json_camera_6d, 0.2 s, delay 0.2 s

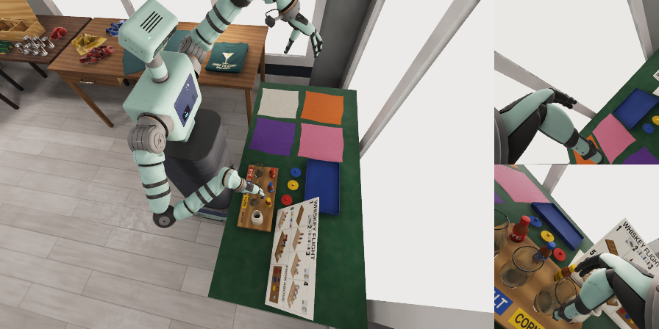R 31 142 1056, 8 49 87, 98 14 -17, 68, tips 13 -2 105, 18 79 105, 3 80 106. L 178 -369 730, 6 49 87, -97 -17 16, 81, tips 13 10 103, 18 -89 104, 3 -90 105. Base. Camera 1129, -6 -48 -87
{"right": {"position": [0.031, 0.142, 1.056], "rotation": [0.203, -0.863, 0.463, 0.976, 0.138, -0.170], "gripper": 0.068, "thumb": [0.013, -0.002, 0.105], "index": [0.018, 0.079, 0.105], "middle": [0.003, 0.080, 0.106]}, "left": {"position": [0.178, -0.369, 0.730], "rotation": [-0.225, 0.858, -0.461, -0.972, -0.166, 0.164], "gripper": 0.081, "thumb": [0.013, 0.010, 0.103], "index": [0.018, -0.089, 0.104], "middle": [0.003, -0.090, 0.105]}, "base": [0.000, 0.000, 0.000]}

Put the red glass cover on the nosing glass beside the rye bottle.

{"right": {"position": [0.077, 0.124, 1.028], "rotation": [0.257, -0.851, 0.458, 0.964, 0.190, -0.188], "gripper": 0.065, "thumb": [0.013, 0.002, 0.105], "index": [0.018, 0.075, 0.106], "middle": [0.003, 0.079, 0.106]}, "left": {"position": [0.178, -0.369, 0.729], "rotation": [-0.225, 0.859, -0.461, -0.972, -0.166, 0.164], "gripper": 0.081, "thumb": [0.013, 0.010, 0.103], "index": [0.018, -0.089, 0.104], "middle": [0.003, -0.090, 0.105]}, "base": [0.000, 0.000, 0.000]}
